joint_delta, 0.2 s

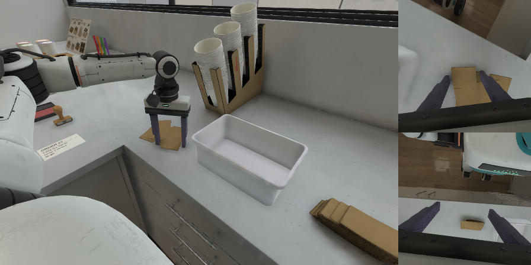R joints 160 32 -105 95 -29 108 -114, 273 -136 358, 0 0 -100, 0 100 0, 128. L joints 122 77 -125 95 96 -88 53, 418 485 13, -2 2 -100, -62 79 3, 79. Torso joints 338. Base. Head 45 36. Camera 131 62 413, 57 57 -58, 71 -71 0

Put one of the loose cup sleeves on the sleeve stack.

R499499500498500500499500 L496496498498500502500483 B500500500
